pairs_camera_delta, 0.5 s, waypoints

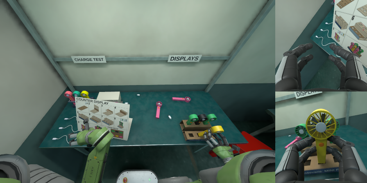R 491 276 618, -2 -62 78, 99 10 11, 23, tips 18 -19 146, 18 20 146, -18 20 146, -18 -19 146. L -344 257 539, -77 22 59, 60 -4 80, 45, tips 18 30 147, 18 -31 147, -18 -31 147, -18 31 147. Base. Camera 772, 0 -71 -70

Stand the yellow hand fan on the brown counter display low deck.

R: position x=-1 y=+5 z=+8 grip=-15 thumb thumb_x=+0 thumb_y=+32 thumb_z=-18 index index_x=+0 index_y=-45 index_z=-28 middle middle_x=+0 middle_y=-45 middle_z=-28 ring ring_x=+0 ring_y=+44 ring_z=-29 | L: position x=+0 y=+0 z=+0 thumb thumb_x=+0 thumb_y=+0 thumb_z=+0 index index_x=+0 index_y=+0 index_z=+0 middle middle_x=+0 middle_y=+0 middle_z=+0 ring ring_x=+0 ring_y=+0 ring_z=+0 | base forward=+0 left=+0 turn_left=+0.0
